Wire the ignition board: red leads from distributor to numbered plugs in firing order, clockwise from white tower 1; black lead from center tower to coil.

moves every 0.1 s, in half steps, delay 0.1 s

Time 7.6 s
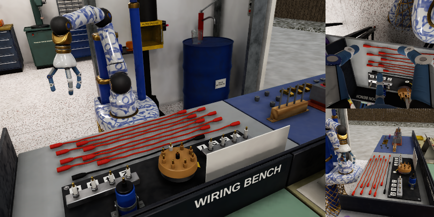C527 R399591491494599488600506499094t500440647i545526647m455526647e424531578

R549492447486536504500t500508500i490494500m510494500
R549492447486536504500t500508500i490494500m510494500
R549494447487536501500t500508500i489494500m511494500
R549494447487536501500t500511500i489494500m511494500
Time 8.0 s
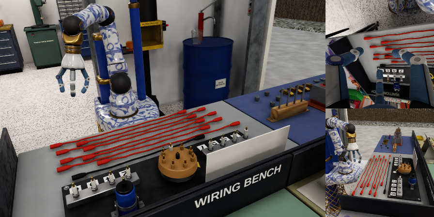C527 R409590480487598482596508471068t500451647i534519647m466519647e429529572

R549494447488536503500t500512500i495497500m505497500
R551492446488536503500t500512500i495497500m505497500
R551492446486536502500t500512500
R549494447486536502500t500505498i492495497m509495497
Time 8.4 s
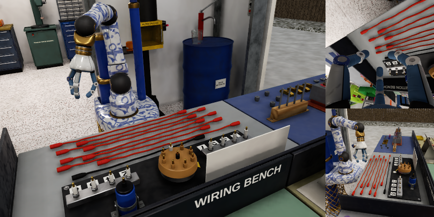C527 R419588468479595479584506447046t500465647i525515647m475515647e434527564

R549494447487536501500t500520492i474485486m526485486
R548494445488536503500t500503500i501500500m499500500
R549492447488536503500t500512497i489494495m511494495
R549492447487536501500t500494504i513508506m486508506
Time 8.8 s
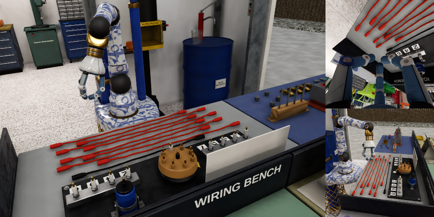C527 R429587457471593477567503426019t500478644i513507642m487507642e439526553

R549494447487536501500i510506504m490506504
R547494447488536503500
R543494453490528502500
R537496460492520501500t500499500
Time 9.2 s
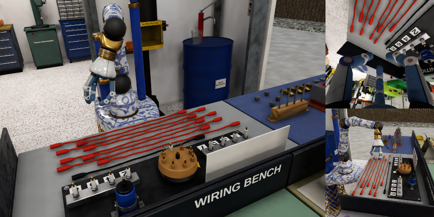C527 R439585445463590478545497411036t500474647i522513646m478513646e445528540

R528496469
R520498476
R512498486498500501500
hold
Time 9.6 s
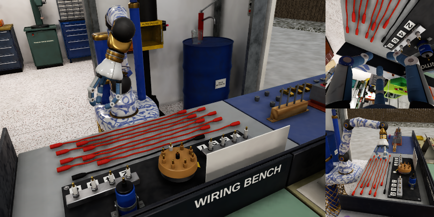C527 R445585439461590479539495408037t500473646i523514646m477513647e450530532

hold
hold
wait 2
R498506501e500506500
R500516500e500518500
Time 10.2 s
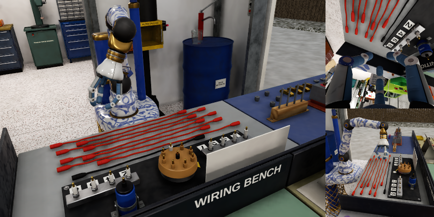C527 R445584439461589478539495408037t500473646i523514646m477513647e450530532

R500528500e500530500
R500540500e500538500
R500550500e500542500
R500552500e500544500
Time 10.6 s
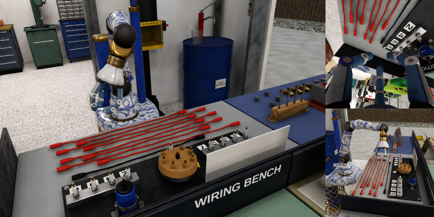C527 R445590439461589478539495408037t500473646i523514646m477513647e450535532

R500548500e500544500
R500544500e500544500
R500542500e500544500
R498542501e500544500
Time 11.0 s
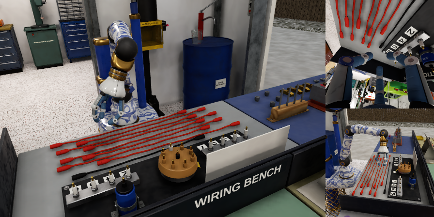C527 R445601439461589478539495408037t500473646i523514646m477513647e450545532

R498542501e500544500
R500542500e500544500
R500542500e500544500
R500544500e500544500
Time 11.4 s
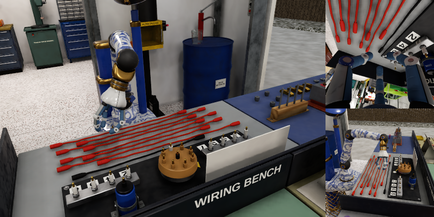C527 R445610439461589478539495408037t500473646i523514646m477513647e450554532

R500542500e500544500
R500544500e500544500
R500544500e500544500
R500542500e500544500
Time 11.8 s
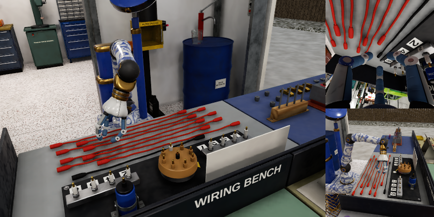C527 R445620439461589478539495408037t500473646i523514646m477513647e450563532

R500536500e500544500
R500530500e500544500
R500518500e500528500
R500508500
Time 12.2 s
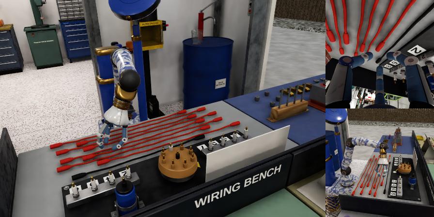C527 R445627439461589478539495408037t500473646i523514646m477513647e450573532

hold
hold
hold
R497512497
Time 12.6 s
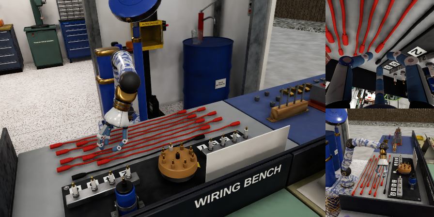C527 R445628439461589478539495408037t500473646i523514646m477513647e450574532

R494526492
R490538487
R490544487
R489544489500498500500
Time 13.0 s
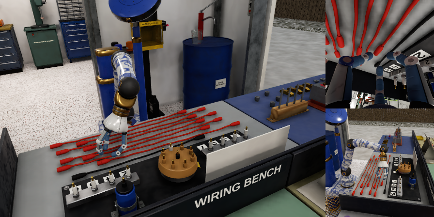C527 R444634437461589478539495408037t500473646i523514646m477513647e450574531

R490540491
R491530495
R494520496
R497510499
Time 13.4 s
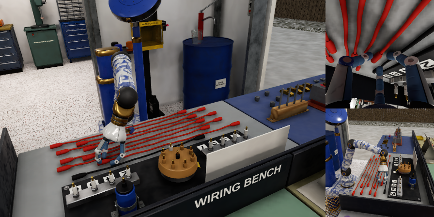C527 R442642436461589478540495408037t500473646i522513646m477513647e450575529

hold
Ri504501502
Ri506501503
Rt500503500i503500502m502499500
R497506499t500505500i500498502m504498500
R497508499i499498502
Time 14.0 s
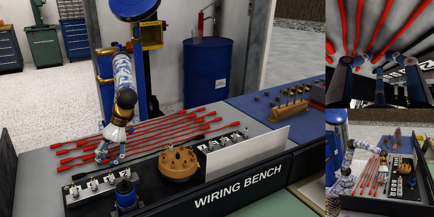C527 R442642436461589477540494409034t500474646i519513645m477513647e450575529

R498510501t500505500i500498502m504498500
R498512501t500505500i500498502m504497500
R498512501t500505500i501498502m504497500
R499514498t500504500i501498502m504497500
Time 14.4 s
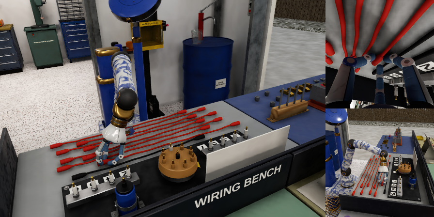C527 R442643436461589477540494409022t500480646i513510644m482511647e450575529

R499514498t500504498i499497499m507496497
Rt500516492i485489490m521488487
Rt500526484i474482478m531482475
Rt500528482i472480474m529480474
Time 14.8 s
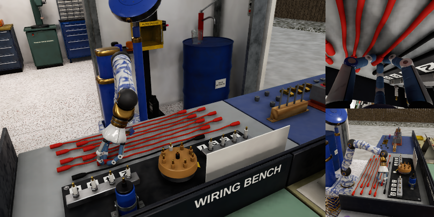C527 R441643436461589478540495409014t500483645i510509644m488509645e451575528

Ri476479477m521480480
Rt500527483m518480481
Rm518479481
hold
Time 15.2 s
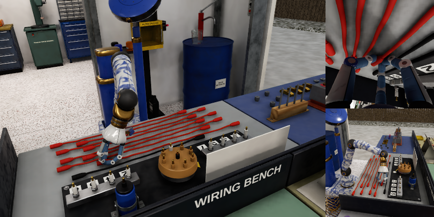C527 R441644436461589478540495408009t500484644i506509642m495509642e451575528

Ri477478477m517478482
hold
R501508497
R501496497
R501482497t501528483m516478483
R500460500499502494500t501526484i481479480m513479485
R500444500499506487500t501521489i487482487m506482492
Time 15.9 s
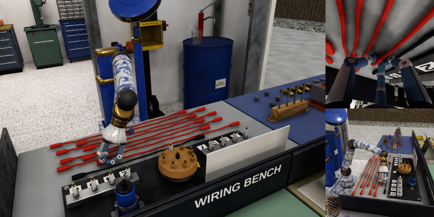C527 R441642435461589478540495409009t500483645i506509642m495508642e451575528

R508432503497510477500t501521489i488482488m505482493
R519426505496512471500t501524486m504482493
R534426509497514467500t501525485
R550436509498514464500t501528482i485481484m508481490
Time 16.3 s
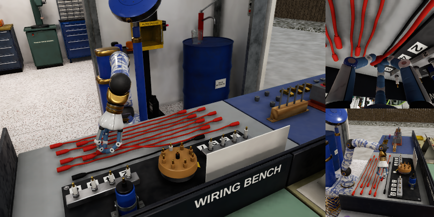C527 R444629436473594478533488406009t500482646i506508642m494507643e448574530

R557442513498516464500t501531479i483479481m511479487
R562448513498516464500t501533478i480478478m513478485
R565452514497514462500t501530480m513477485
R567454515497514462500t501530480
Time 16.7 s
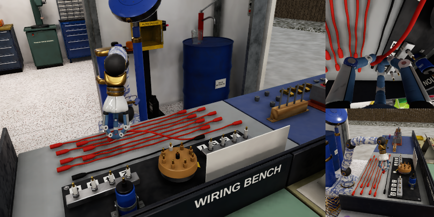C527 R456616438495597478518479404008t500483645i505508642m494508643e448574530

R566454513497514462500t501530480i481477478m512477486
R567456510498514464500
R569458503498514464500t501531480m511477487
R574462495497514462500
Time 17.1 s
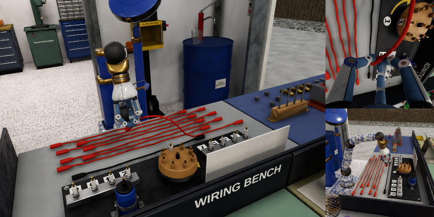C527 R471606441518595475501474403008t500482645i505508642m494507643e447574532

R572472480497516462500t501531479i482477479m510477487
R570478470497516462500
R567488458497514462500t501531479m509477488
R563494449495514463500
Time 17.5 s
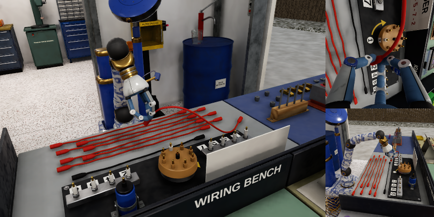C527 R487599437539587470483475405008t500482645i505508642m494507643e448574531

R560500442495514463500t501531479i483477479m508476488
R560504442497514462500
R559508440497516462500t501531479m506476489
R558514443495516463500t501532478i483476479
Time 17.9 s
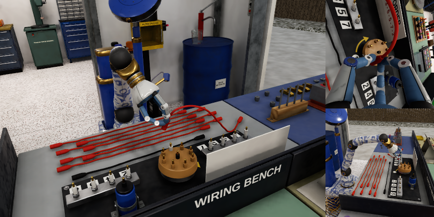C527 R501598426557574464468479408008t500482646i505507642m493507643e450576525

R552522449494514466500t501532478
R547528456496514469500t501532479m505476490
R538532466496512476500t501532478i484476480m505477490
R531532476497508484500t501532478
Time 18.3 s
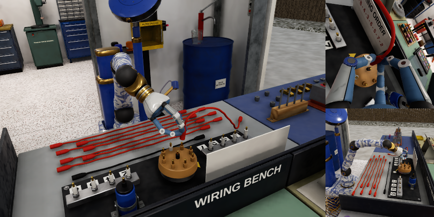C527 R513602415569557455454487412008t500482646i505507642m493507643e451578522

R520526485499504492500t501532478
R515520489t501530480i487476482m504480492
R508510494t501525485i492480489m499484496
Rt501525485i493481489m499485496
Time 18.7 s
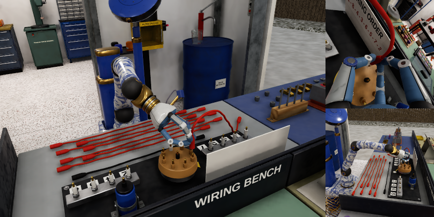C527 R518607411571551453450490414008t500482646i505507642m492506643e452579520

Rt501526484
Rt501529482
R500500500499500498500t501529482
Rt501528482
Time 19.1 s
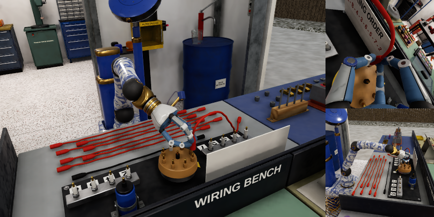C527 R518607411571551452450490414009t500482646i505507642m491506644e452579519

R500502500t501528483
R499506498496498502500t501527483
R498510494494496502500t501527483m501485495
R498510494494496502500t501527483
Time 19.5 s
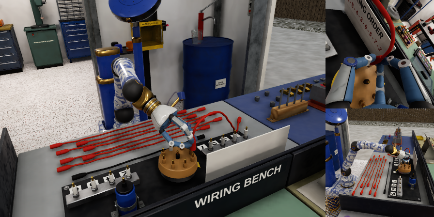C527 R518608411572551452450489414009t500482645i505507642m491506644e452579519

R500510496496498502500t501528483i492480489m501484495
R499512498t501528483i493480489m501485495
R499512498t501527483
R500512500t501527483
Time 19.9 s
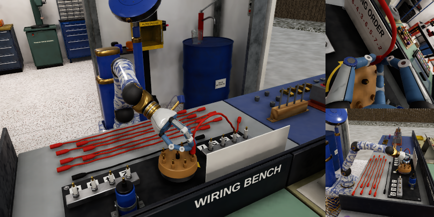C527 R518611410572550452452485413009t500482645i505507642m491506644e452579519

R500512500t501527483
R500514500t501527483
R500516500t501528482i491480488m503484494
R500518500t501530480i488478484m506482491
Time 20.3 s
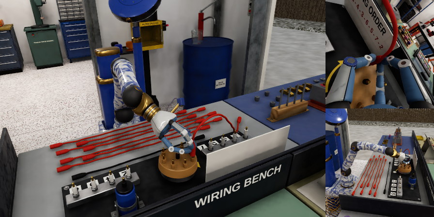C527 R518613410572550452452485413009t500482645i506507642m491506644e452579518

R499520498t501532478i484476481m509480489
R501524497t501532478i483475479m510478488
R501520497t501532478i483475480
Rt501532478m509478488
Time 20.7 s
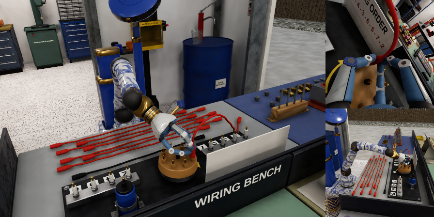C527 R518614410572549451452485414009t500482645i506508642m492507643e451579519

Rt500529483i476482477m526483475
hold
R501518497
R500514496
R500506496
R498500496
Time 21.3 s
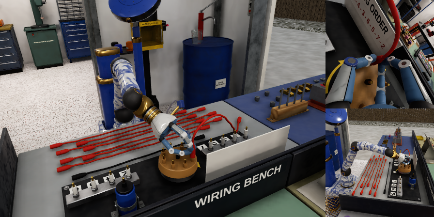C527 R518615410572549452452486413009t500484645i505509642m494508643e451579519

R498498496
R498496496
hold
Ri478481479
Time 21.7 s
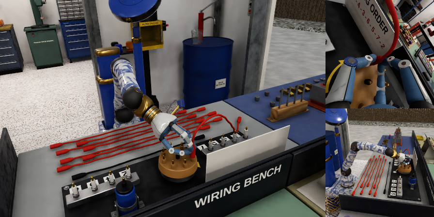C527 R518614410572550452452486413009t500483645i504509642m493508643e452579518

hold
hold
R500496500t500518491i486488489m517488487
R501496502500500500500t500503498i497498498m503498498
Rt500499500i501500500m499500500
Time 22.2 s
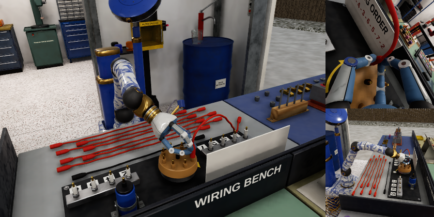C527 R518614410572550452452486413009t500483645i504509642m493508643e452579518

R499496503t500499500i501500500m499501500
R494490507t500499500i501500500m499501500
R487486510t500498500i502501500m499501500
R478478514t500493500i511504501m491504501
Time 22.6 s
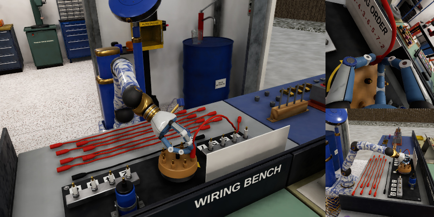C527 R518613411572550452452486413014t500481646i506510643m491509644e451579519

R471472519i514503503m489504502
R464466533t500496501i513502503m489503502
R461464547t500498501
R458468566i504501502m496501501
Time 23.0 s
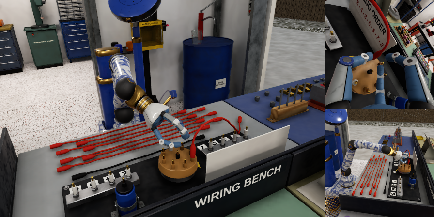C527 R511606417572550452452486413033t500474646i520513645m480513646e449576525

R459476583i503500501
R461484597
R464490600i501500500m499500500
R467494597
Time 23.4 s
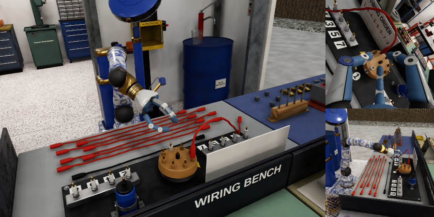C527 R503602434572550452452486413037t500473647i523513646m478513646e444571542

R470496589
R475496578
R479496568
R483498557
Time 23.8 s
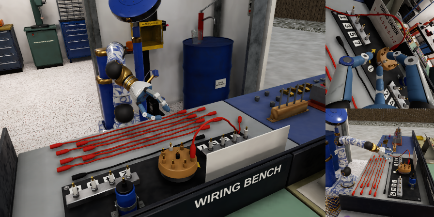C527 R497601452572549452452486413037t500473647i523513646m477513646e439571561

R485498547
R489498535
R493498525
R497500512
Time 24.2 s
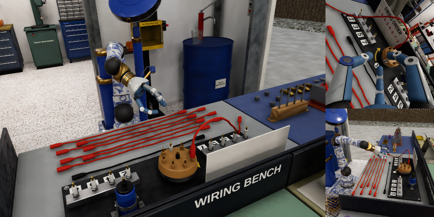C527 R494600462572550452452486413037t500473647i523513646m477513646e437572572

hold
hold
hold
R500498500
R500488500e497490499
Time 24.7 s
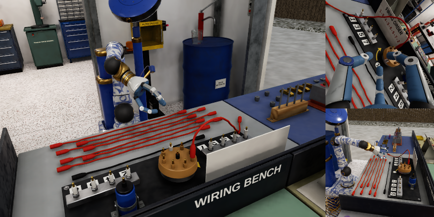C527 R494600463572550452452486413037t500473647i523513646m477513646e437572573

R500472500e497474499
R500458500e500460500
R500454500e500456500
R499456498e500456500
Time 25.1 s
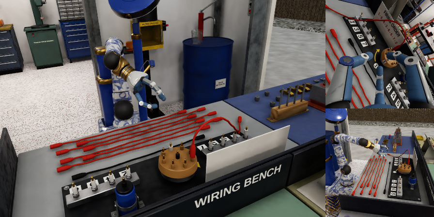C527 R494594463572550452452486413037t500473647i523513646m477513646e437568573

R499466498e500460500
R500484500e500478500
hold
hold
